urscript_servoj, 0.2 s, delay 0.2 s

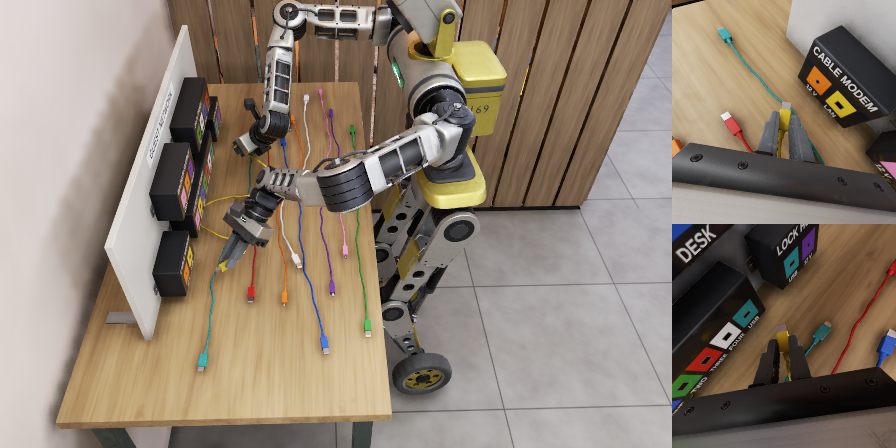R joints 96 11 -123 94 -120 89 -42, 506 -135 64, 47 -53 -71, -75 -67 0, 14. L joints 98 38 -128 103 -138 73 -61, 542 276 63, 57 41 -71, 59 -81 0, 14. Torso joints 441. Base. Camera 403 1137 1039, -9 -69 -72, -99 13 0
servoj([1.6738, 0.1921, -2.1507, 1.6386, -2.0866, 1.5620, -0.7270]) # right
rq_move(223) # right
servoj([1.7167, 0.6692, -2.2268, 1.7926, -2.4020, 1.2662, -1.0572]) # left
rq_move(223) # left
set_torso([0.441])
set_base([0.000, 0.000, 0.0000])

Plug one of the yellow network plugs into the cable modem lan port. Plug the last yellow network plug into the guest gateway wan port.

servoj([1.6568, 0.0281, -2.1393, 1.6071, -2.1729, 1.4707, -0.8473]) # right
rq_move(254) # right
servoj([1.6917, 0.8252, -2.2148, 1.9106, -2.5937, 1.0779, -1.2565]) # left
rq_move(254) # left
set_torso([0.446])
set_base([0.000, 0.000, 0.0001])
